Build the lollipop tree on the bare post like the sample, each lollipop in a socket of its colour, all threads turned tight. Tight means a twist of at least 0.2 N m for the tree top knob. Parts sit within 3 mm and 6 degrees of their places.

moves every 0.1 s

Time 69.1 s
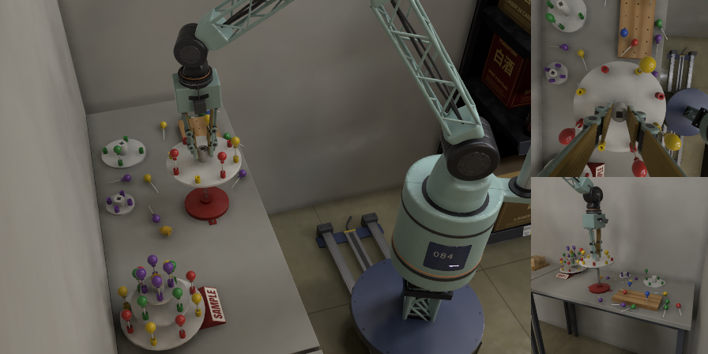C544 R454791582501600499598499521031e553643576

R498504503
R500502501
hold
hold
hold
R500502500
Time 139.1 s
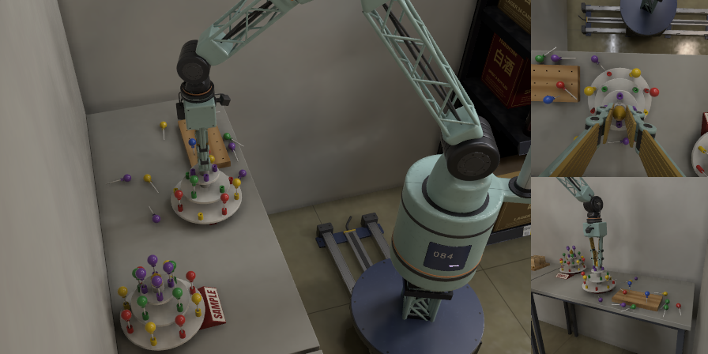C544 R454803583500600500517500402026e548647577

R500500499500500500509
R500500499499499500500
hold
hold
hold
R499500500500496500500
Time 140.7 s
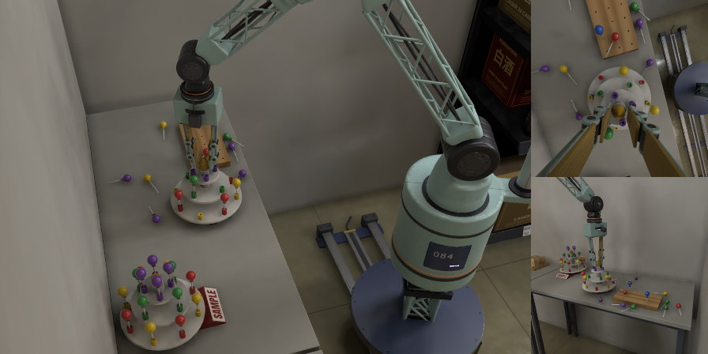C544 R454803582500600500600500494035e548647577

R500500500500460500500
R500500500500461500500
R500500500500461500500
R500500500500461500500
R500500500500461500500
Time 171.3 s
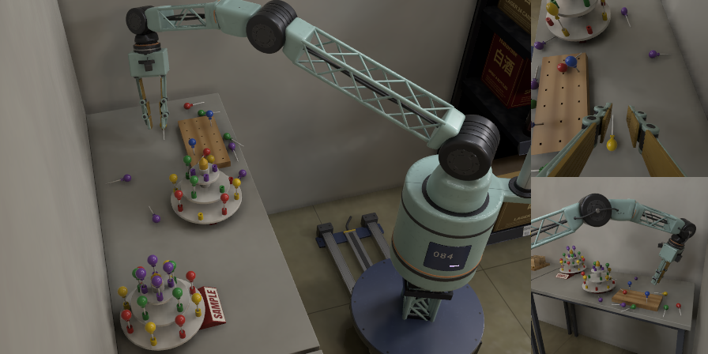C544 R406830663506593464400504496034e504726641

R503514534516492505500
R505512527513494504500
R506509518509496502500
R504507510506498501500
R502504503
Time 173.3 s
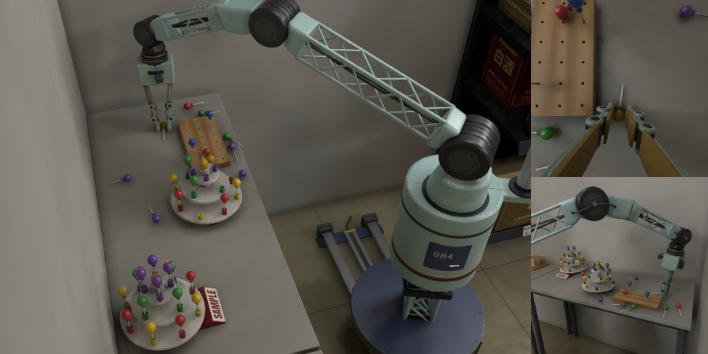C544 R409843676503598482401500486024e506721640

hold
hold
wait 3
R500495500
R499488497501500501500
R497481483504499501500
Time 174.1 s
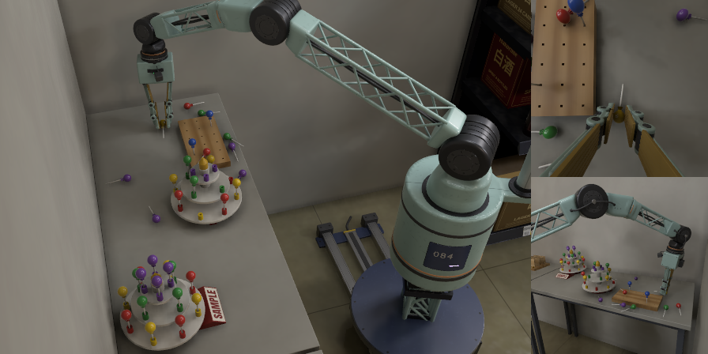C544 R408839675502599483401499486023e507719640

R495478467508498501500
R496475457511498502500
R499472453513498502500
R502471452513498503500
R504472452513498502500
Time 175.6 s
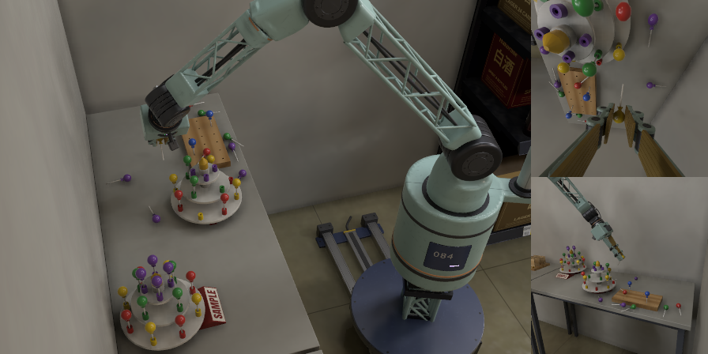C544 R422797599478578559405496469023e532659562

R522485453518498502500
R523488453517498502500
R525492453517499502500
R527498454516499502500
R529505455516499503500
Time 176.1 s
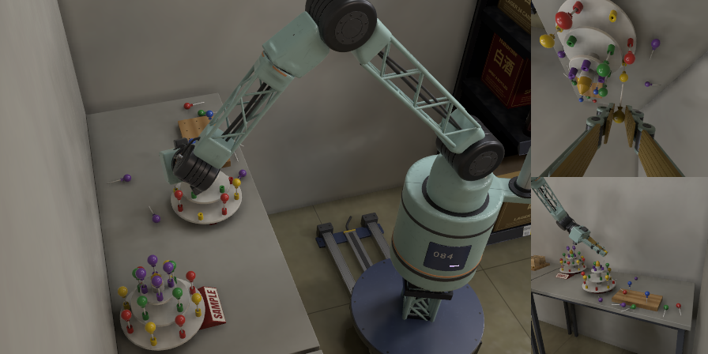C544 R436792573469555578407500463023e538659537

R530511460515500503500
R528520466513500502500
R526526472511500501500
R523534478510500501500
R520538483510500501500
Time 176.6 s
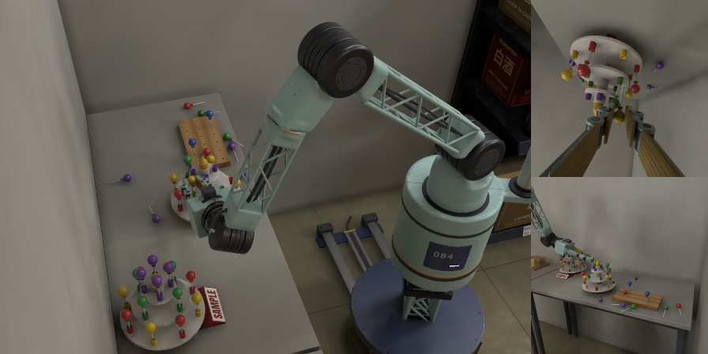C544 R450805556464535586408503460023e534672514

R513535491508501500500
R507527496505501500500
R502517500
R501510500
hold
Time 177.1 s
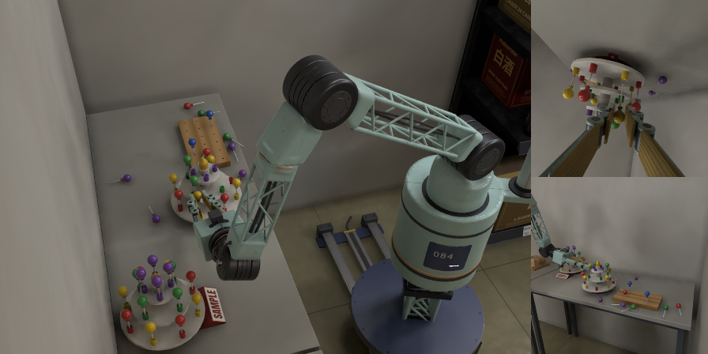C544 R452816554464528589408505461023e527685505

R500501500
hold
hold
R500503501
R500507501
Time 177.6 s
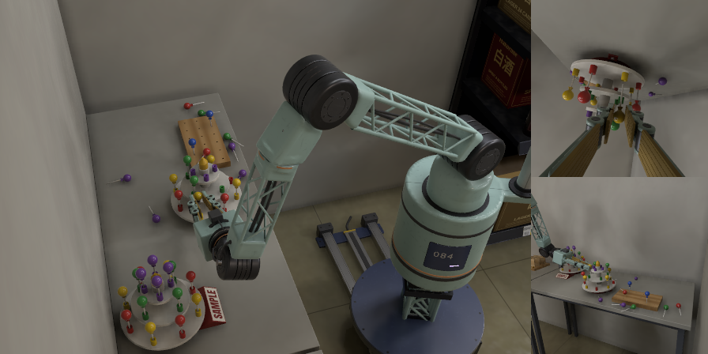C544 R452817554464529589408505461023e527685505

R500509500
R500509499
R500509500
R500510501
R500508500
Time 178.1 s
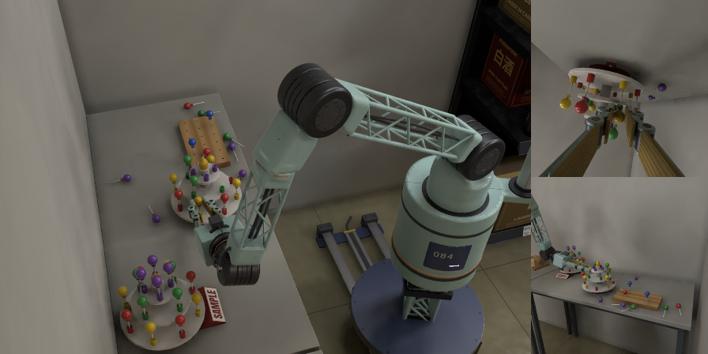C544 R452822555464529589408505461023e524689503

R500506500
hold
hold
hold
R500501500500500500510
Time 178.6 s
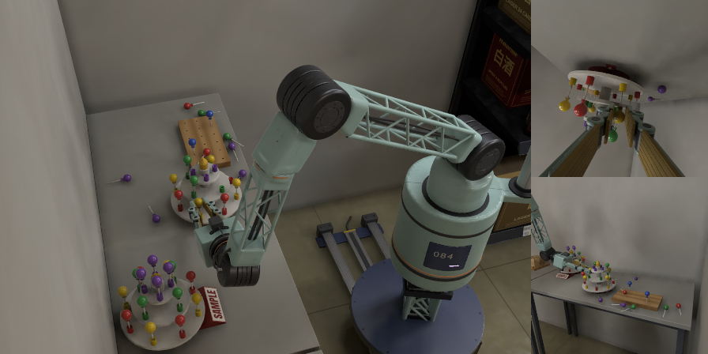C544 R452823555464529589408505461023e523690503

hold
hold
R500500500
hold
hold
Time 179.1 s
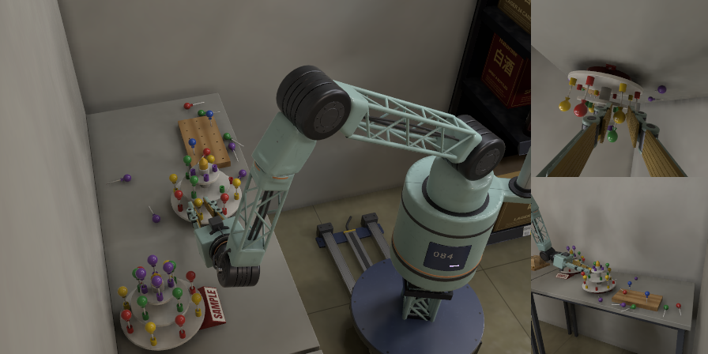C544 R452823555464529589408505461034e523691503

R501498498
R502494496
R502486489499499500500
R500477479497499500500
R491475473492498499500
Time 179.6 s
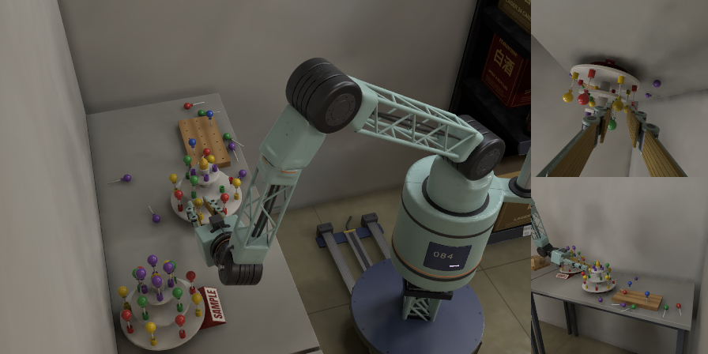C544 R453816548463532587409504460034e528685502

R474483473486497498500
R461491481483497497500
R455497491482496496500
R455502505482495495500
R457507518482495495500
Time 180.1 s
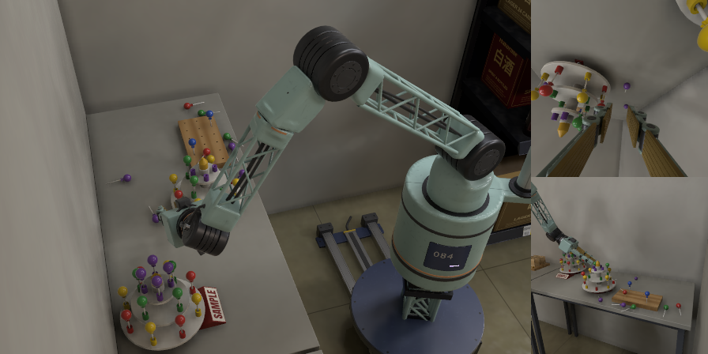C544 R431813543463559572411498455034e532674514

R461515528483495495500
R467521536485495495500
R475528537489496496500
R484535534494499497500
R492534525498501498500
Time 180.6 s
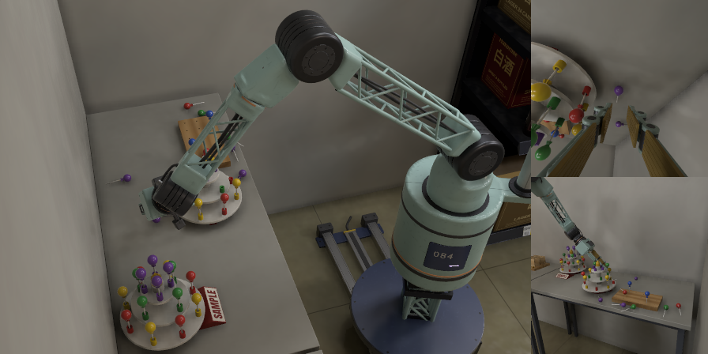C544 R418828560468574559411499454034e522676533

R497529516500501499500
R499520507
R500514503500500500500
R500507501
R500502500500499499500
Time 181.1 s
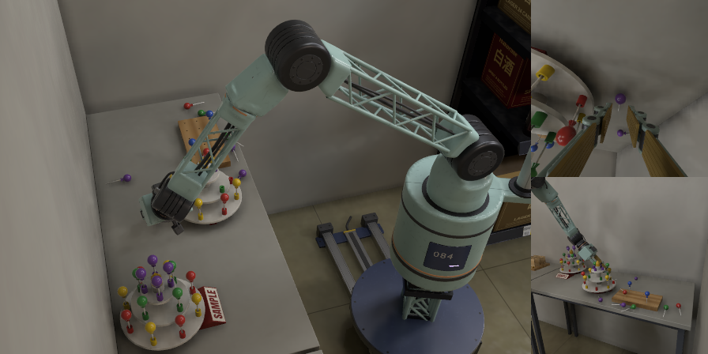C544 R417836563469574559411500454034e516683534

R500501500
R500500501500500500500
hold
hold
R501507500
R501514501
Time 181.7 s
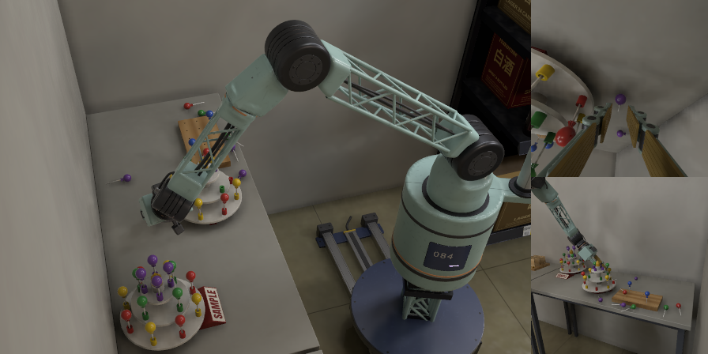C544 R417837563469575559411500454034e516683534

R500514501
R500510501
R500506500
R500504500500499500500
hold
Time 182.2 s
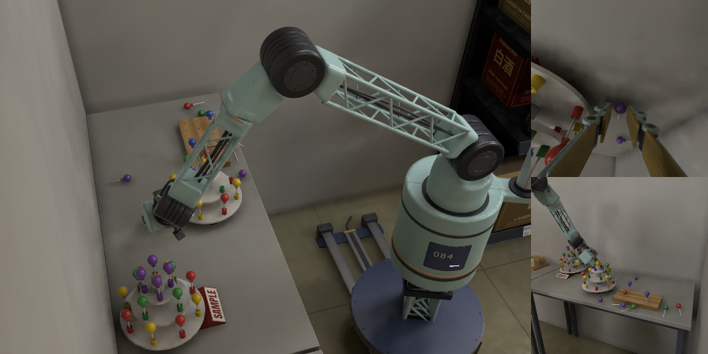C544 R417842563469574559411500454034e513686534

hold
hold
R500500500500500500467
hold
hold
hold
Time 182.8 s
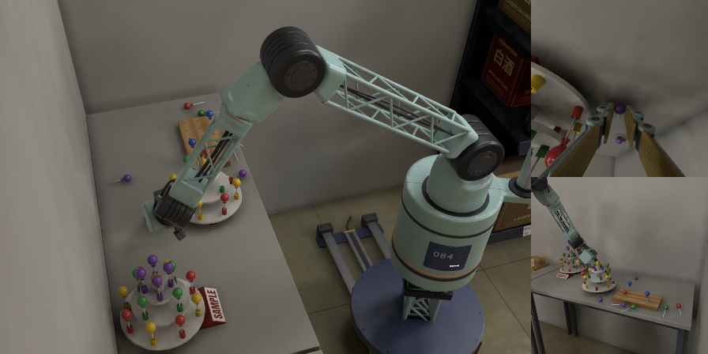C544 R417842563469574559412500453024e513686534

hold
hold
R500495500
R499487501499500500500
R497475507495501498500
R494465516490502496500
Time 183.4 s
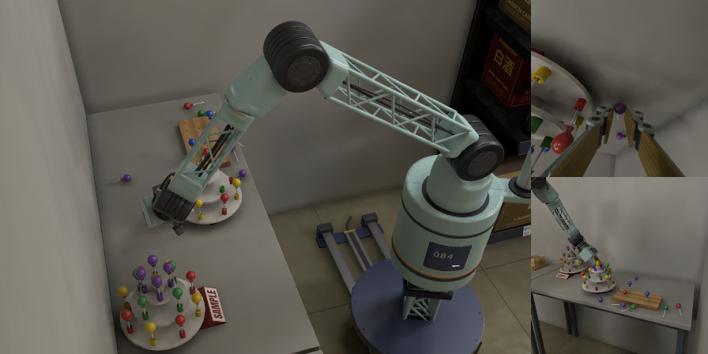C544 R417836564469576558411500454023e516682536

R492461525485502495500
R490461531483502495500
R490465532482503495500
R492469532483503494500
R495470532483502494500
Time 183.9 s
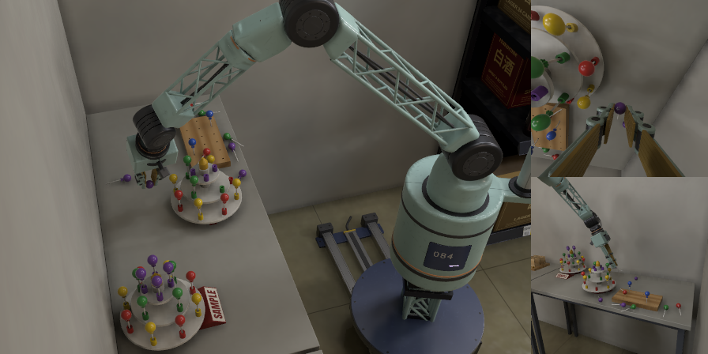C544 R412817580481592535409496459023e523669560

R497471532483502495500
R500471533482503495500
R502472532481503494500
R506471531481502494500
R511472529481502494500
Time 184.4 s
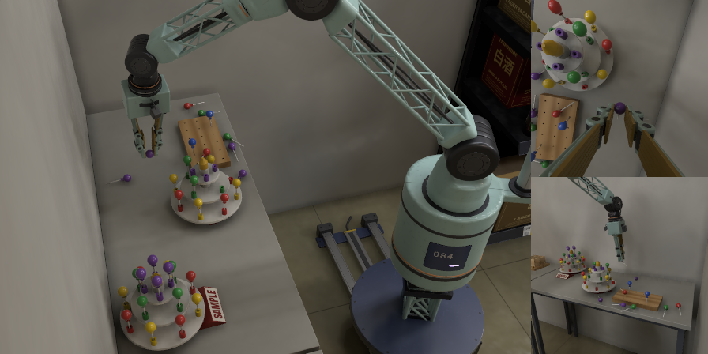C544 R413801597491600504407493465023e526666583

R518473525481503493500
R525474520481503493500
R532477512481503493500
R537481504480502493500
R541487495480502492500
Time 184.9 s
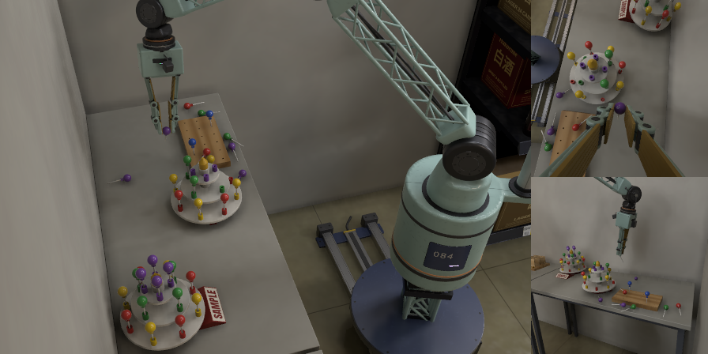C544 R427787606501596470404492472023e532663601

R543491489481502492500
R544496482482502492500
R542500478483501493500
R532505480487501494500
R522506485491500495500
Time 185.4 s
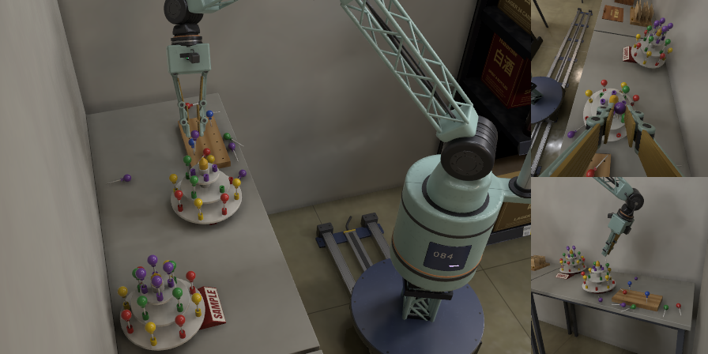C544 R448785597507582444402494479023e539659609

R512508491
R504507497
R501505499
hold
hold
